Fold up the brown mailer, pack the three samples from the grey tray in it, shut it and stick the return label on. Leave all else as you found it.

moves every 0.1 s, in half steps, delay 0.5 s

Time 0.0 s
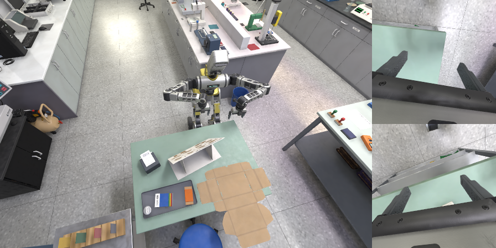C555 R530777462500600500599500513110e461733481 L605781459500600500599500513110e662737502

hold
B500500502
B500500507
B500500514
B500500521
B500500528
B501500535
R502500500 L502500500 B501500541
B500500547
L502500502 B500500553
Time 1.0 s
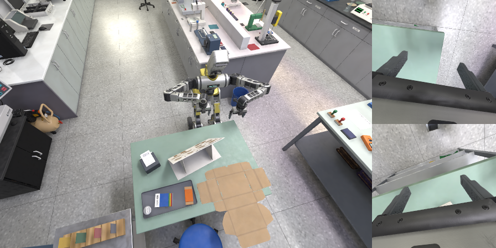C555 R532777461500600500599500515110e463733480 L607781460500600500599500515110e663737504

B500500559
B501500563
B501500568
B501500572
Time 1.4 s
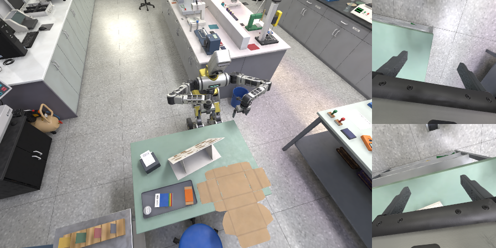C555 R542777459500600500597500525110e471733470 L617781466500600500597500525110e668737515

R502500500 B501500576
B501500579
B500500581
B500500583
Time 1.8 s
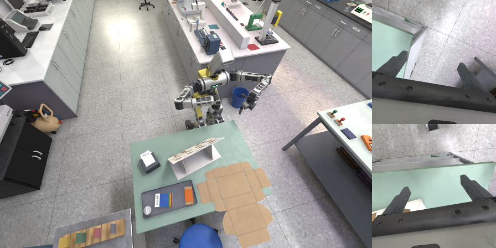C555 R559777458500600500591500541110e488733457 L632781478500600500591500541110e675737535

B501500585
B501500586
B501500586
B501500585
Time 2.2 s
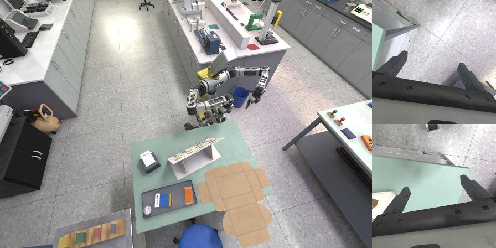C555 R582777461500600500580500560110e513733444 L649781496500600500580500561110e677737562

B501500584
B501500583
B500500581
B500500578
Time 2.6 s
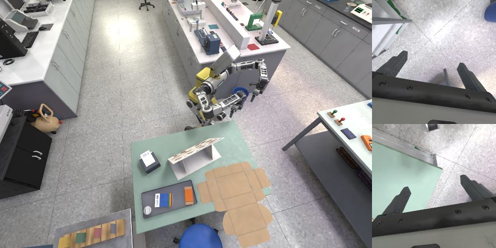C555 R606777470500600500562500578110e543733437 L661781521500600500562500579110e673737592

B501500574
B501500570
B501500566
B501500562
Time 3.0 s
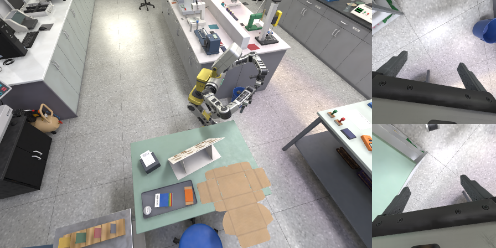C555 R626777486500600500540500592110e574733437 L668781549500600500540500592110e661737620

B501500557
B500501551
B500501545
R498500498 B500500539
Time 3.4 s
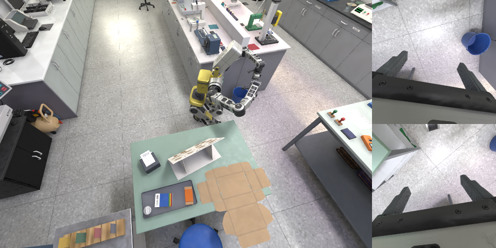C555 R641777503500600500519500598110e601733444 L667781574500600500519500598110e645737642

B500499532
L500500498 B500500525
B500500519
B500500512
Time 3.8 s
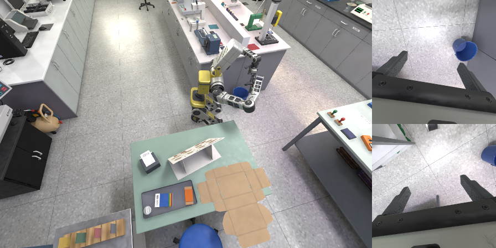C555 R650777518500600500502500600110e620733454 L663781593500600500502500600110e629737656

R500500498 L502500498
B503500499
B506500495
B511500491
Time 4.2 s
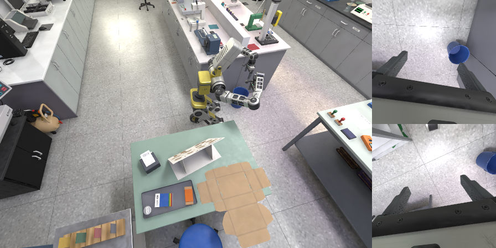C555 R653777527500600500492500600110e630734460 L659781603500600500492500600110e619737662

L500500500 B515500488
B519500485
B523500481
B527499477
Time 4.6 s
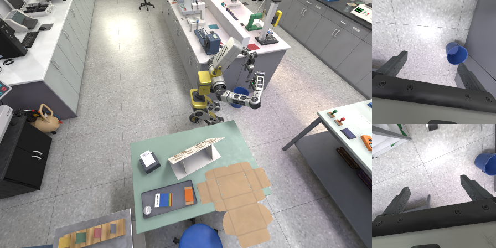C555 R654777529500600500490500599110e632734461 L659781605500600500490500599110e618737663

B531499474
B535499471
B539499468
B542499464
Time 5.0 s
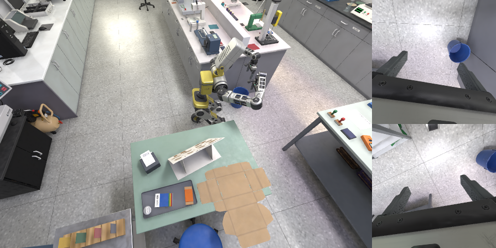C555 R659777527500600500493500600110e635734460 L666781602500600500493500600110e627737662

R500500498 L500500498 B546498461
L500500498 B549498459
B553498456
B556498453
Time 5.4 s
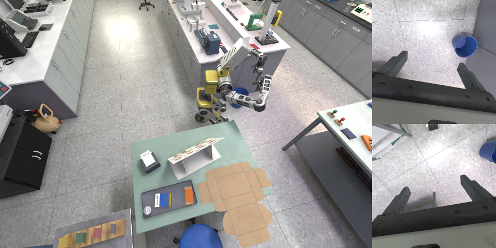C555 R669777520500600500501500600110e640734455 L682781594500600500501500600110e648737657

B559497451
B561497449
B563497447
B566497445
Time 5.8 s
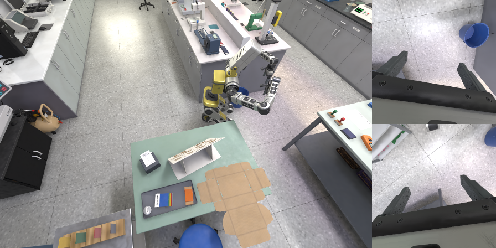C555 R683777508500600500512500599110e647734447 L705781581500600500512500599110e678737647

B568496443
B570496441
B572496440
B573496439
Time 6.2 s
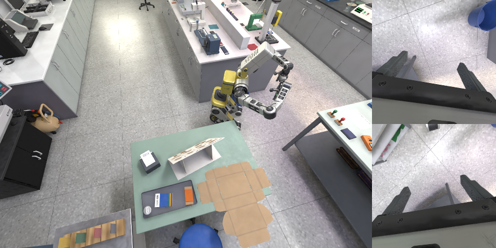C555 R700777491500600500526500596110e655734436 L731781560500600500526500596110e714737629

B574496438
B575496437
B576496436
L500500498 B577495436
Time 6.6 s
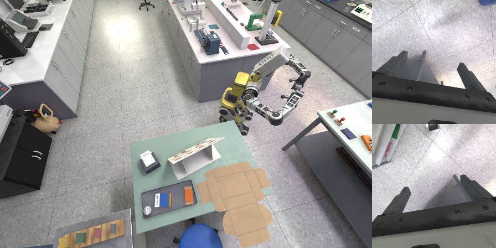C555 R715777469500600500542500591110e662734421 L758781531500600500542500591110e753737602

B577495436
B577496436
B577496436
B576496436
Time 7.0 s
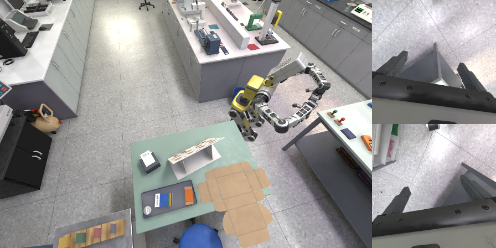C555 R728776441500600500558500581110e667734405 L782781495500600500558500581110e790737565

B575495437
B574495438
B573496439
B572496440
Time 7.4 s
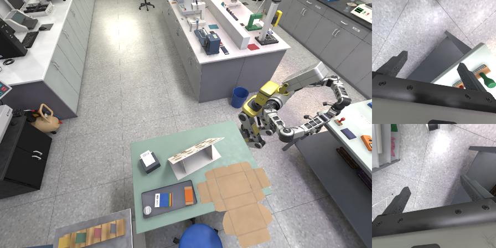C555 R735777411500600500573500569110e668734387 L798781453500600500573500569110e820737521

B570496441
L500500500 B568497443
B566497444
B564497446
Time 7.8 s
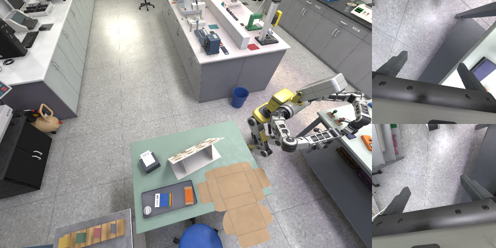C555 R737777376500600500586500552110e666734365 L807781404500600500586500552110e844737460

B562497449
B559497451
B556498453
B552498456
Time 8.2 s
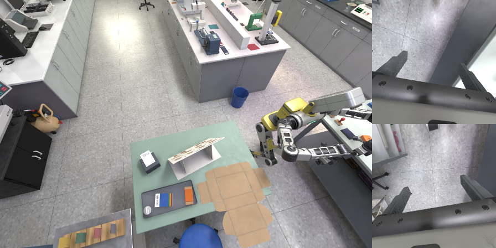C555 R733777352500600500593500538110e662734353 L807781368500600500593500538110e851737424

B549498459
B546498462
B543499464
B539499467
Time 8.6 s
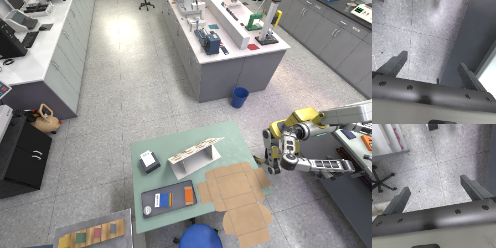C555 R726777328500600500597500523110e655734340 L801781332500600500597500523110e853737381

B535499471
B531499474
B527500477
L502500502 B523500481
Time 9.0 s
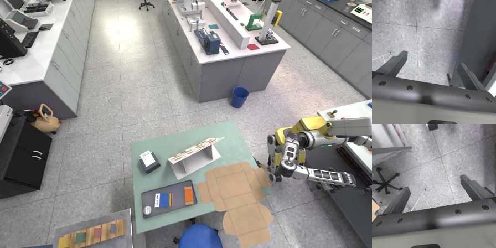C555 R717777309500600500599500511110e649734330 L792781305500600500599500511110e850737346

B519500484
R502500500 B515500488
B510500491
B506500495
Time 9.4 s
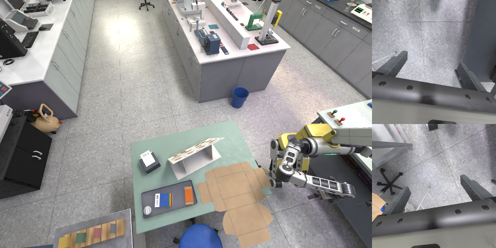C555 R708777296500600500600500501110e642734323 L783781284500600500600500501110e844737317

hold
hold
hold
hold
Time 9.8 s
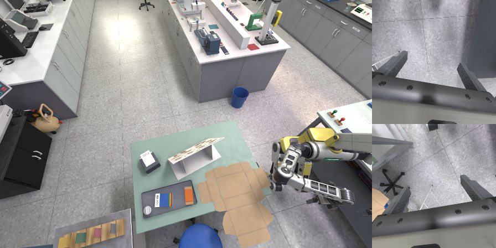C555 R704777290500600500600500497110e640734320 L778781275500600500600500497110e842737307

hold
B500500499
B500500495
B501500487
